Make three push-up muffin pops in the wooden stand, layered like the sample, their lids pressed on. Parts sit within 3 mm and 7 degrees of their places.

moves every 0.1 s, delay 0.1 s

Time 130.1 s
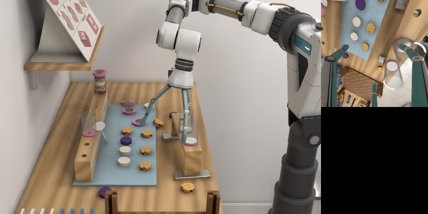C525 R509677581482596478598514485175t500404700i582546700m416548700e529589683

Ri502502499
Ri502503499
Ri503504500
Ri503504500
hold
Ri504504499
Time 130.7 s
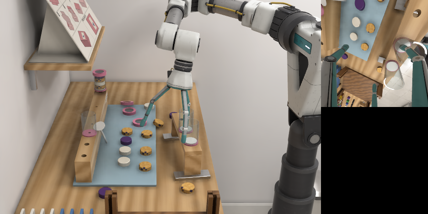C525 R509677581483596479598514485175t500404700i582546700m416548700e529589683

R501507501i504505499
R501500501
R500488501i505505499
R501469500i505505498
R501451499t500504500i497498500m504498500
R502443499t500510500i489493501m509495500e513477511
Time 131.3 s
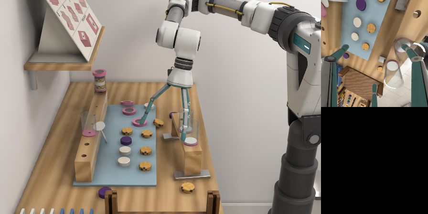C525 R509674582482595477598515484175t500404700i586551699m416548700e531588685

R501447499499501501500t500511500i488492501m510495500
R498456499499502501500t500511500i491494500m509495500
R494465500499504501500t500511499i492494499m509495499
R488473503499505501500t500511499i491495499m509495499
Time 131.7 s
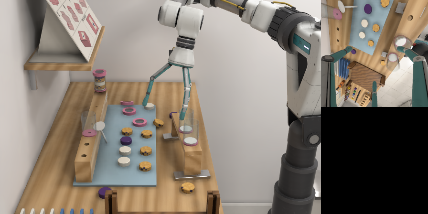C525 R508657582479595475597517483155t500416700i573543700m428542700e534581687

R482480505499506501500t500511500i491495500m509494500
R477486507499506501500t500513500i490494500m511494500
R474492508499506502500t500513500i489494500m511493500
R473496508499507502500t500512500i490494500m510494500
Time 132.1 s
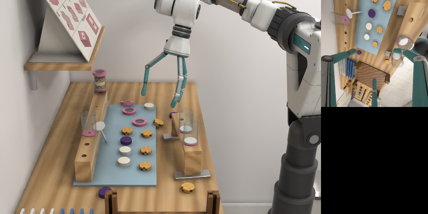C525 R503649583477594475596517477127t500432699i562536700m440535700e535579688

R472500508499507502500t500513500i490494500m511494500
R473502507499508502500t500513500i489494500m511494500e502502503
R473504508499508502500t500512500i490494500m511494500
R473504508499508502500t500505500i490494500m510494500
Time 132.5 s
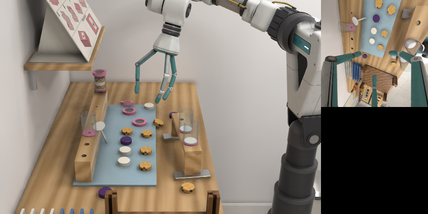C525 R493649586473593476593519469094t500449699i548528699m454527699e536580689

R473505508499508502500t500505500i496497500m504497500
R473507507499508502500i496497500m503498500
R474508507499508502500i497498500m503498500
R474508507499509503500t500512498i483490497m517490497
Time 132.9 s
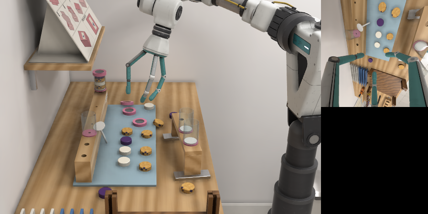C525 R483651589469592477590520460076t500457699i540523699m462522699e535581689

R474508507499509503500t500501500i498499500m501500500
R474508507499509503500
R474509507499508502500
R474510507499508502500e497504497
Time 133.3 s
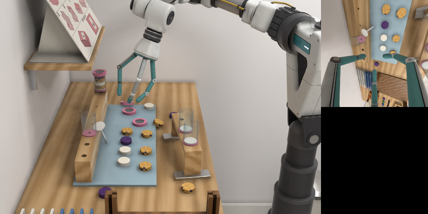C525 R474654592465591479585521451065t500460699i534519699m467519699e534583688

R474510507499508502500t500499500
R475510507499508502500
R475510507499508502500
R475511507499508502500
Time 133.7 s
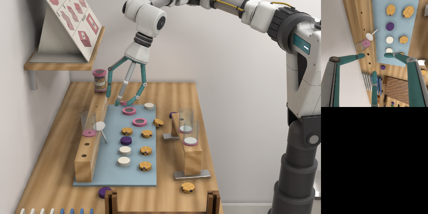C525 R464658595461590482579522443070t500458699i536521699m464521699e533584687

R475511506499507502500
R475512506499507502500
R475512506499506502500
R475513506499506502500
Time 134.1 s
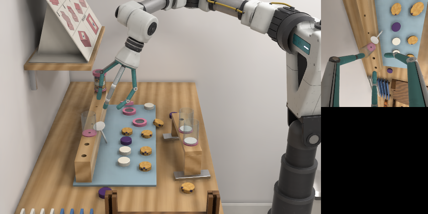C525 R455662598458590484574523436071t500458699i536521699m464521699e531586685

R477513505499505502500
R480512504500505502500
R485510503
R492505501500502501500
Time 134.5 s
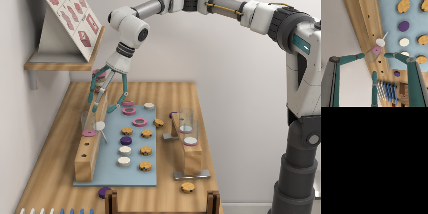C525 R446666600456589486569523432071t500458699i536521699m464521699e529589683

hold
hold
hold
R501499499
hold
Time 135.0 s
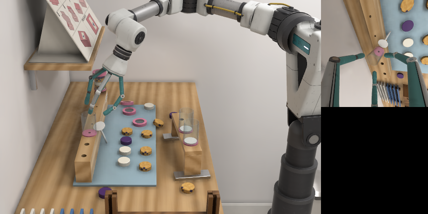C525 R444668601455588486568524430071t500458699i536521699m464521699e528590682

R499503499
R497508498e497503496
R493515497e495505493
R490520496
R490521496
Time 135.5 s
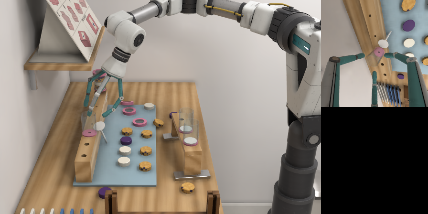C525 R443671601455588487568524430071t500458699i536521699m464521699e527590681

R492518496
R495512497
hold
hold
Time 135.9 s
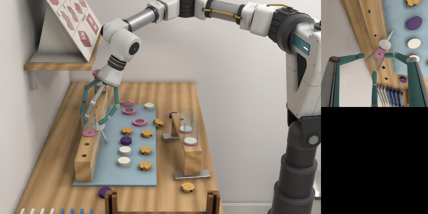C525 R439677599455588486568524430071t500458699i536521699m464521699e525593678

Rt500501500i498499500m501499500
Rt500507500i494497500m506496500
Rt500512500i489494500m510494500
Rt500511500i490495500m510494500
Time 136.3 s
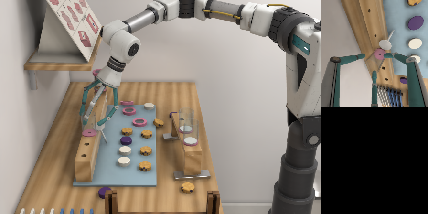C525 R439678599455588486568524430063t500462699i533519700m467519699e525594678

Rt500504499i494497499m506497499
Rt500506498i489494497m510494497
Rt500512497i483490495m516490495
hold
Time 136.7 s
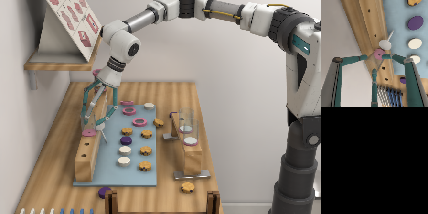C525 R439678599455588486568524430051t500468699i528516699m473516699e525594678

Rm515491496
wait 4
R500498499
R500497499
hold
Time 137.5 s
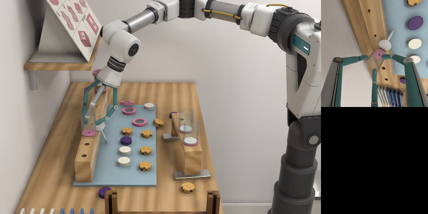C525 R439678600455588486568524430049t500469699i527516699m473516699e525594678

hold
hold
R501495499
R501491499
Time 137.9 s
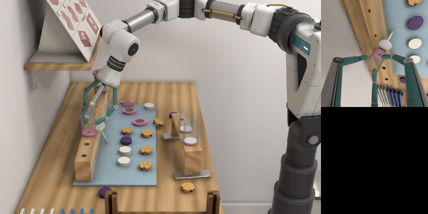C525 R439677599455588486568524430050t500469699i527516699m473516699e525593677

R501487499
R502484499
R503484499500499500500
R506484500500497500500
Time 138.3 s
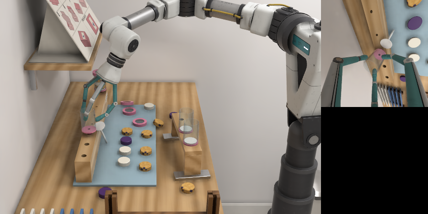C525 R439674600455588486568524430048t500469699i526515699m474516699e525592678

R515484503500493500500i487491496m515489495
R526483506500488501500
R541483511500481500500
R554484514500474500500i486492496m513489496
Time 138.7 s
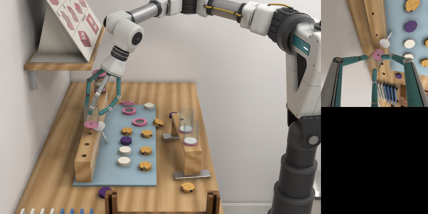C525 R443669600456588483572524435048t500469699i526514699m474516699e528591682

R561487516500468500500e540505549
R564489516500465500500
R564492516500463500500
R563494516500461499500
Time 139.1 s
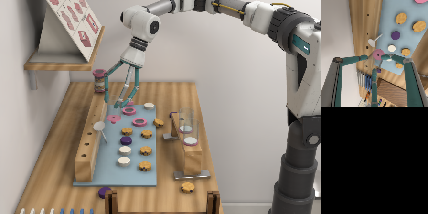C525 R464665605465588468591524467048t500469699i526515699m474515699e540592697

R562496515500460499500
R561496515500460499500
R562498514500460499500
R562498514500461500500
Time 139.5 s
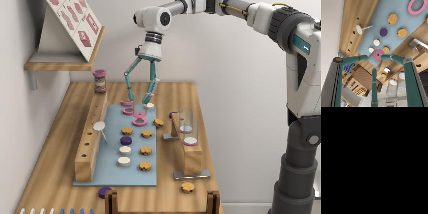C525 R486663610483588457597524510048t500469699i526515699m473515699e553597709

R563500514500462500500e530507519
R563501514500464500500e529505516
R561502513500468499500e527504514
R556504511500473499500i487492496m513488496e526504513
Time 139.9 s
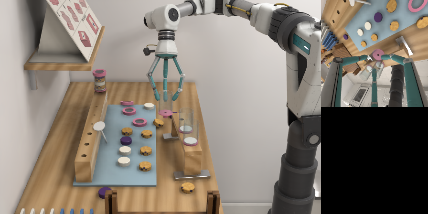C525 R508664615502588453583524550048t500469699i526515699m473515699e563599715

R543505508500481499500
R530505506500488499500
R516503503500494499500
Rt500512497i488492497
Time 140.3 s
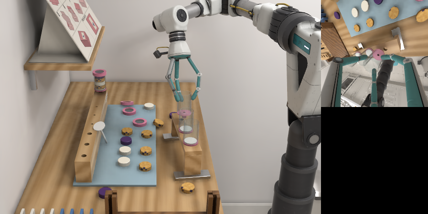C525 R523666618513588455571524566048t500469699i525515698m473514699e570600719

R503500499
hold
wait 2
R498500501502500501500
R496501504504500502500
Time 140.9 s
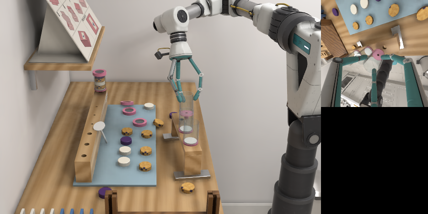C525 R524666618514588455570523567048t500468699i525514698m473514699e571601719

R493502507506500503500
R492504508506500503500i489491497
R494506507505500502500
R497507504
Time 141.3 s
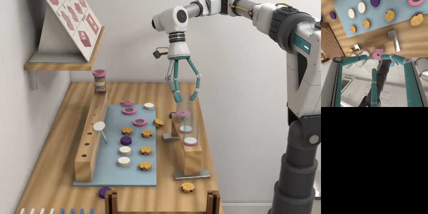C525 R521668621511591460569521569048t500468699i526514699m473514699e569600718

R499505502502500501500
hold
R501500499
hold
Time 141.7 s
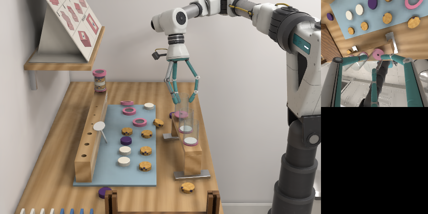C525 R520670622511592462569520569048t500468699i526514699m473514699e569600718

hold
hold
hold
R502499499
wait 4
R502500498
R502501499
R502503499t500513497i490492497m513488496
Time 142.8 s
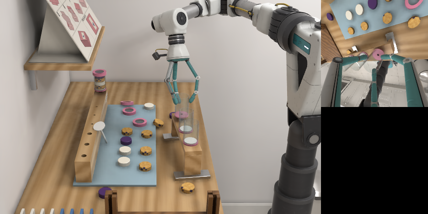C525 R520670622510592462569520569048t500468699i526514699m473514699e569600718

R502503499
R502503499
hold
R501501499
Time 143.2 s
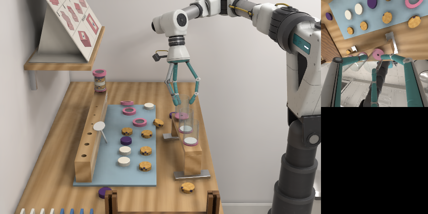C525 R520671622510592462569520569048t500468699i526514698m473514699e569601718

hold
hold
hold
R501501499
R502504499
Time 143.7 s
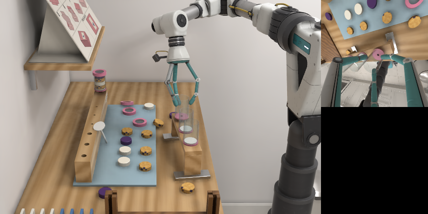C525 R520672622510592462569520569048t500468699i526514698m473514699e569601718

R502506499
R501507499t500510498i493495498m510491497
Rt500503499i498498499m503497499
R501502499t500499500i501500500m499500500
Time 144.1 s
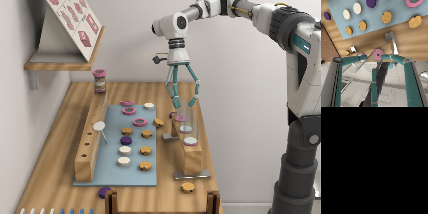C525 R520674622511592462569520569048t500468699i526514699m473514699e569601718

Rt500499500i501501500m499501500
Rt500498500i501501500m498501500
Rt500498500i502501500m498501500
Rt500494500i506503500m495503500
Ri507504501m494504501
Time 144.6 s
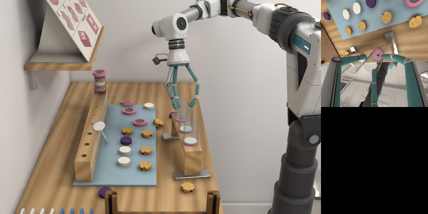C525 R520674622510592462569520569055t500465699i528515699m470516699e569601718

Rt500496501i506504501
Rt500498501
Rm499501500
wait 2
R500492501m500501500
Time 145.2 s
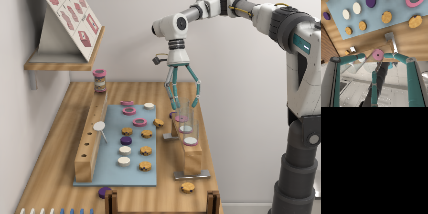C525 R520674622510592462569520569068t500459700i535520699m465520700e569601718

R499483505500499500500t500501500i499500500m501500500
R493468510502495502500t500505499i494497499m507497499
R485458512504490504500t500502500i499500500m502499500
R467460506508482507500
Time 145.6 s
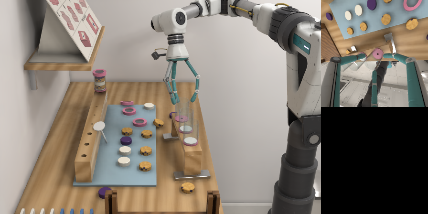C525 R519668625511592463567521571062t500462699i532518699m468519699e569601718

R450471497512474509500e450480471
R439486487515468511500
R436497482516465512500
R440504479517464513500
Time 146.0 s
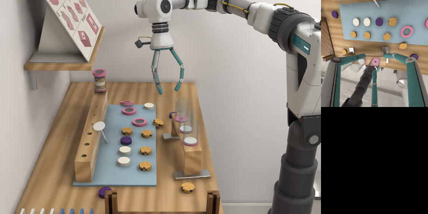C525 R502660625510597479541516590064t500461700i534519699m467519700e555595710

R445508479517464514500
R447512479516463514500
R448514479516463514500
R449516479516463514500
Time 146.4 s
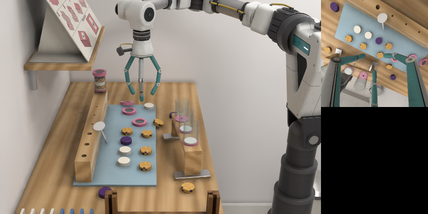C525 R482663620499600500498500600064t500461700i534519699m467519700e537590693

R449517479516464515500e473494460
R447520478516464515500
R446522477516464514500
R447524477515466513500
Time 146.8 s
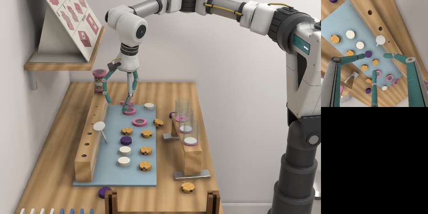C525 R463670614481597514459479589064t500461700i534519699m467519700e527589679

R449525479513470511500
R461521484509478509500
R474517489506486506500
R487509494503492504500
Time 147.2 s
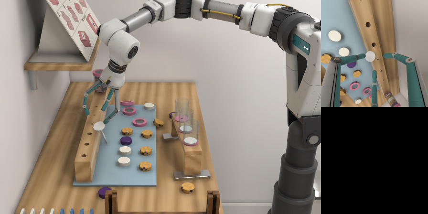C525 R446678608465592519437462567064t500461700i534519699m467519700e520591667

hold
R500500498
hold
hold
